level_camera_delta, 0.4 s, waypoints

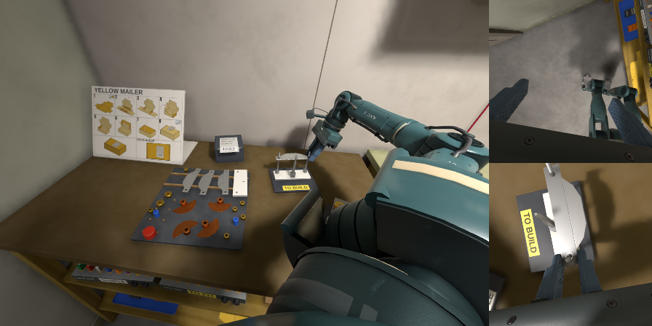R 242 402 579, -37 93 -3, -7 1 100, 20. L -559 137 -150, 0 100 0, 67 0 74, 110. Base. Head -48 37. Camera 496, 0 60 80, 100 0 0

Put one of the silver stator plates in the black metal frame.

R500535500500500500490 L500500500 B500500500
